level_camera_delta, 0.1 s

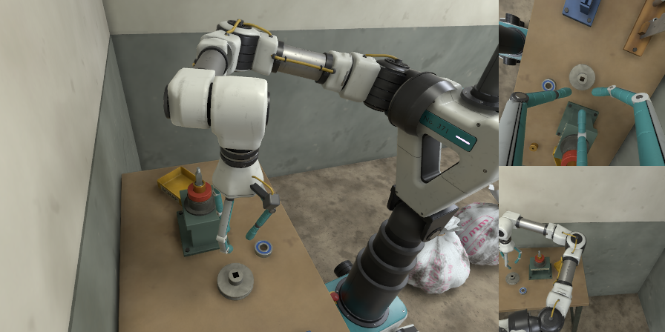R 1 485 365, 0 100 0, -99 0 -16, 41, tips 0 -27 199, 23 13 199, -23 14 199. Camera 648, 4 63 77, 100 -6 0

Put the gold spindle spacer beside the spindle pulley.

R485438525500500500501t500500500i500499500m500499500
